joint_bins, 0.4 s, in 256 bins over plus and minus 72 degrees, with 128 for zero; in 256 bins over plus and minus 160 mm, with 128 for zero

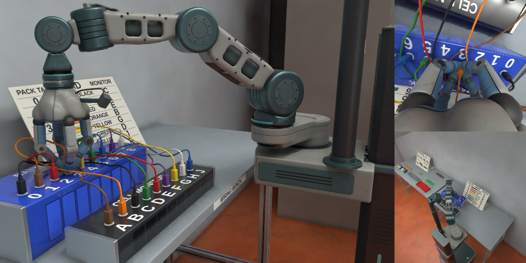R joints -70 22 49 51 -1 81 -13, 455 536 128, 0 0 -100, 47 88 0, 5, tips 0 -12 158, 12 0 158, 0 12 158, -12 0 158. Torso joints 593. Base. Camera -119 1043 360, 45 -87 -23, -89 -46 -1

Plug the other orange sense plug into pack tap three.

127 129 127 131 131 125 126 0 128 128 128 128 128 128 128 128 128 128 128 128 128 128 128 128
